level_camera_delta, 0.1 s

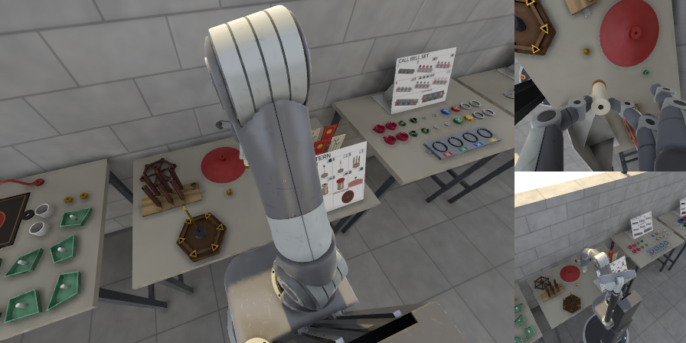R -42 639 561, 0 100 6, 13 -6 99, 23, tips 0 -24 175, 30 94 177, 0 22 177, -30 94 177. Base. Camera 1680, 0 81 58, 100 0 0

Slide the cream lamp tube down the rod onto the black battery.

R467474458499500500485t500523490i500501500m500463482r500500500 B500500500
